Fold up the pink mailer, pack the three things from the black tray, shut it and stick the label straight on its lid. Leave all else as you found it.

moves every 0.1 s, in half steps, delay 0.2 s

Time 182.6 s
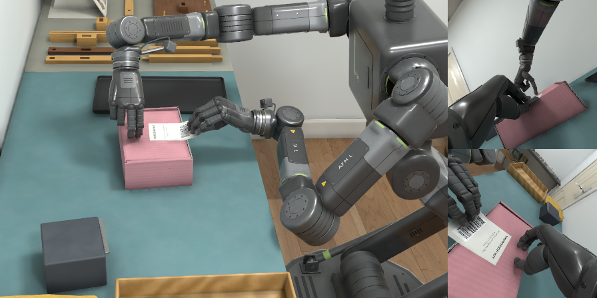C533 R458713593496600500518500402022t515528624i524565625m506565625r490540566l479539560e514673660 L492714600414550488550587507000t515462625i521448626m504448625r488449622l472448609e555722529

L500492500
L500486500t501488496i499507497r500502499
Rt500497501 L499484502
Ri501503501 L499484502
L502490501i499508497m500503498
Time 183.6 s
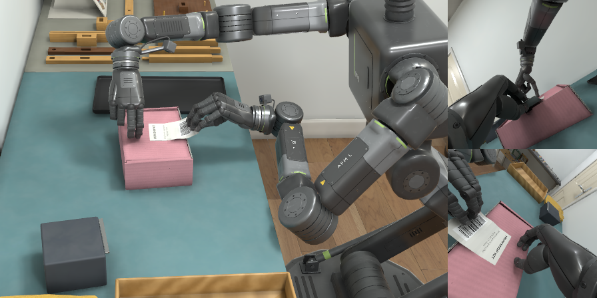C533 R458713593496600500518500402023t515528625i524567626m506565625r490540566l479539560e514673660 L492711600414550488550587507000t515460624i522449626m504448625r488451621l473451609e554721530

R509468529500504500500i500499500
R510468552t500501499
R511486572t500502499i500498499
R518498576t500502499
R525504568
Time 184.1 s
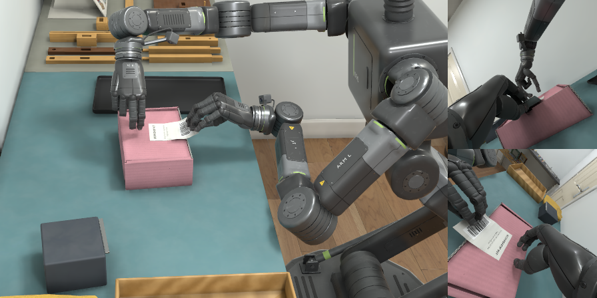C533 R459708600496600500516501401024t515527625i524566626m506565625r490540566l479539560e514673671 L492711600414550488550587507000t515460624i522449626m504448625r488451621l473451609e554721530

R528512548e513516560
R524522529e511514542
R515524512e507514517
R506518502 L500494500
R503510499 L496486499
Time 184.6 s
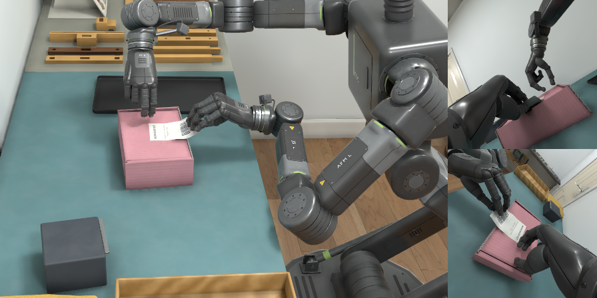C533 R464712614496600500516501401022t515528624i524565625m506565625r490540566l479539560e517678685 L492711600414550488550587507000t515460624i522449626m504448625r488451621l473451609e554721530

L494476498
Rt500501500 L492472497
L492472497
L492470497e485484499
L492470497e484484499
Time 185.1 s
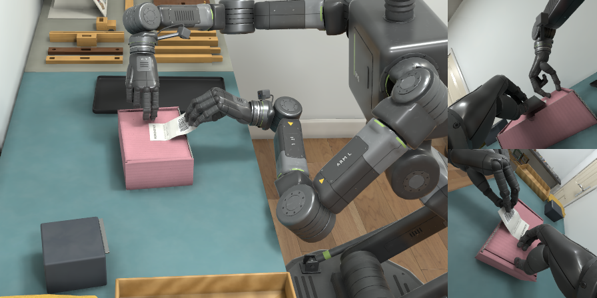C533 R464713614496600500516500401022t515528624i524565625m506565625r490540566l479539560e517678685 L490707600414550488550587507000t515460624i522449626m504448625r488451621l473451609e552719530

L491470497e485486499
L491470497e487488500
L491468497
L489468496
L479466495
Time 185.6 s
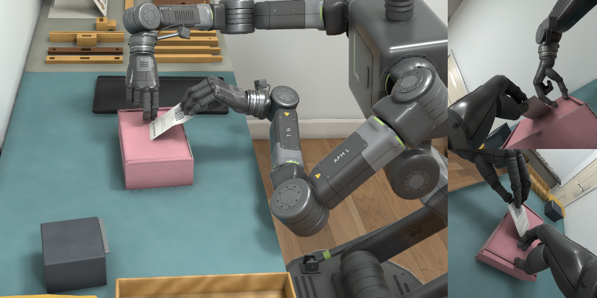C533 R464713614496600500516500401022t515528624i524565625m506565625r490540566l479539560e517678685 L487699600414550488550587507000t515459624i522449626m504448625r488451621l473451609e548715530

L467466493
L457472489501498498500
Rt500501500 L453482488501496498500e482478502
Ri500500501 L449492489501492496500e483480507
L455498491501492496500
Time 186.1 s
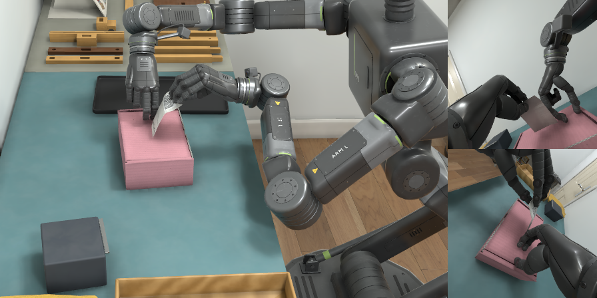C533 R464713614496600500516500401022t515528624i524565625m506565625r490540566l479539560e517678685 L477691597415551487551586508000t515459624i522449626m504448625r488451621l473451609e544711530

L475500493
hold
hold
hold
R499488504t500499500
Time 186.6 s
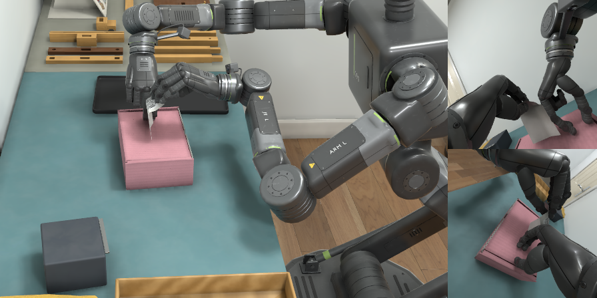C533 R465713614497600499516500401020t515529624i524564626m506565625r490540566l479539560e517678685 L471691596416553485552585510000t515459624i522449626m504448625r488451621l473451609e543709531

R497474509
R488468523 L502498501
R477474536i500500499
R466472531
R462470512
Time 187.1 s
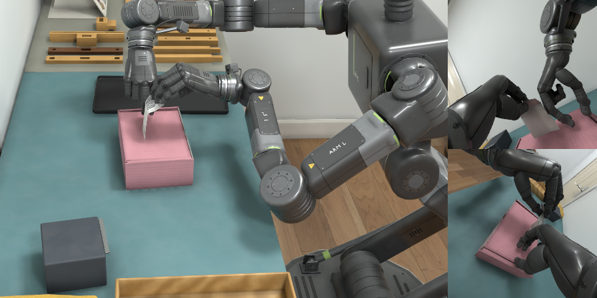C533 R461708619496600500516500401022t515528624i524565626m506565625r490540566l479539560e517675686 L471691596416553485552585510000t515459624i522449626m504448625r488451621l473451609e543709532

R475478500
R492490497
Lt500490496i498509496m501503499
hold
L503500499
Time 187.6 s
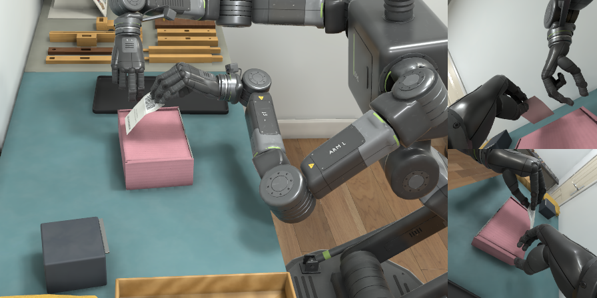C533 R456704620497600500516500401022t515528624i524565625m506565625r490540566l479539560e515671681 L471691596416553485552585510000t515459624i522449625m504448625r488451621l473451609e543709532

L509508499500498500500
L515518501503496499500
L512520502
L508520501
L516522501498500506500
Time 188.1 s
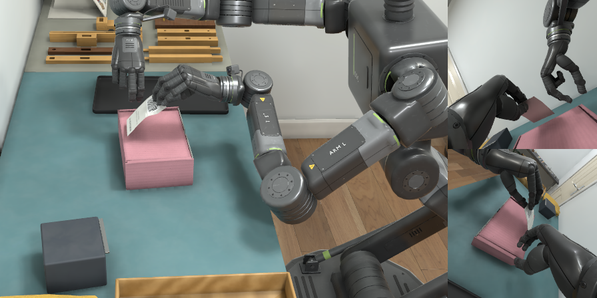C533 R456704620496600500516501401022t515528624i524565625m506565625r490540566l479539560e515671681 L473695596417553484552585512000t514460624i520449625m505448625r488451621l473451609e544711533

L527530503499500508500
L530534504499500510500e515518494
L526532505499500508500e512514496
L516520501498500506500
L506506500
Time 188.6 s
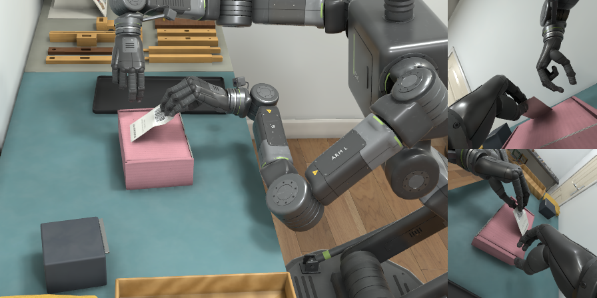C533 R456704620497600500516501401022t515528624i524565625m506565625r490540566l479539560e515671681 L478703597414548483546588511000t514460624i520449625m505448625r488451621l473451609e548716531

hold
hold
R508500477506500500500 L506508502501496503500
R515500456514500503500 L509518505500492506500
R518498447518500504500 L511530504499494508500
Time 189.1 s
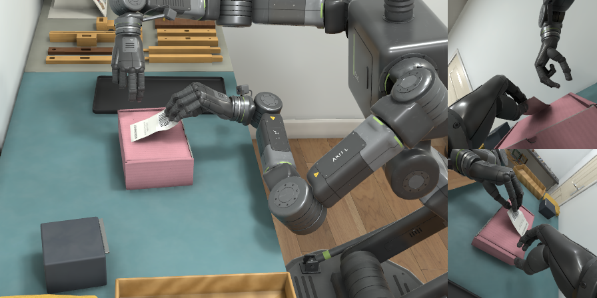C533 R456705619497600501516502401022t515528624i524565625m506565625r490540566l479539560e515671680 L479704598413546482545589511000t514460624i520449625m505448625r488451621l473451609e548717532

R518500447518500504500 L511532499499498510500t502490497
R524504443e495490466 L508522501
R530506438 Li500508497
R529512447
R523522457500500500500
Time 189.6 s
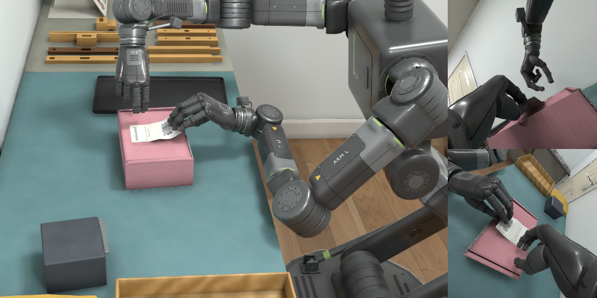C533 R461705606494599513516513402022t515528624i524565625m506565625r490540566l479539560e514669671 L481710598411541480539591511000t514460624i520449625m505448625r488451621l473451609e551720534

R514528477
R507528492
R502524501
R501520503
hold
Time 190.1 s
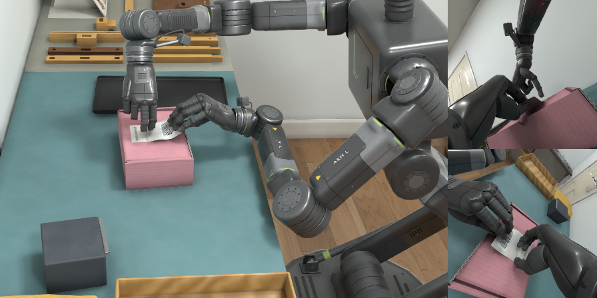C533 R465712598494599512516513402021t515528624i524564625m506565625r490540566l479539560e514673669 L481710598411541479540591511000t515460624i520450625m505448625r488450621l473451609e551720534

R500514506
Ri500504502 Lt502488496i500506498
hold
Ri500505502 L502494501t501491497i500505498m500502499
L502490501t500497499i500502499m500501500r500501500
